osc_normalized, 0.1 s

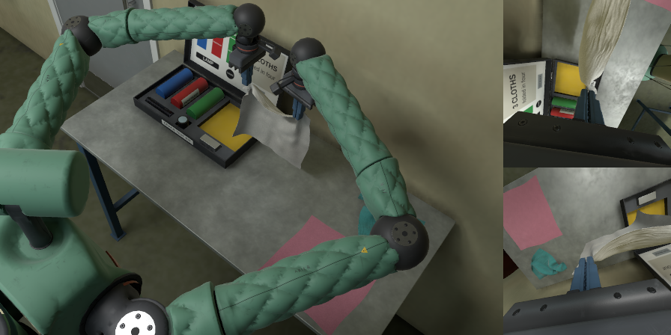R 788 -96 357, 0 1 -100, 14 99 1, 2. L 798 102 359, 0 0 -100, -100 0 0, 2. Base. Camera -34 -569 1317, 49 37 -79, 64 -77 3

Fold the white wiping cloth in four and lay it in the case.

[0.002, -0.080, -0.028, 0.000, 0.000, 0.000, 0.94, 0.003, -0.067, -0.042, 0.000, 0.000, 0.000, 0.93, 0.000, 0.000, 0.000]
